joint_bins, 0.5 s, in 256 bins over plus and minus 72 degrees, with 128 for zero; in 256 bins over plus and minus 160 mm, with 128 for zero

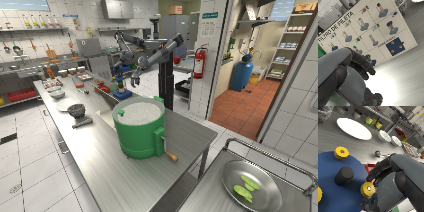R joints 108 48 -110 118 70 -79 132, 553 -72 235, -1 1 -100, 80 -61 -1, 36, tips 17 21 124, 26 73 124, 6 73 125, -13 40 66. L joints 95 83 -118 124 42 -48 95, 573 249 197, 0 0 -100, -99 -17 0, 40, tips 17 -19 123, 26 -75 125, 6 -75 124, -13 -40 66. Torso joints 789. Base. Camera 1234 1223 656, -60 -61 -51, -70 71 -3

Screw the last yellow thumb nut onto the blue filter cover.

128 129 128 129 128 128 128 96 128 128 128 128 128 128 128 128 128 128 128 128 128 128 128 128 128 127 128 108 128 128 128 128 128 128 128 128 128 128 128 128 128 128 128 128
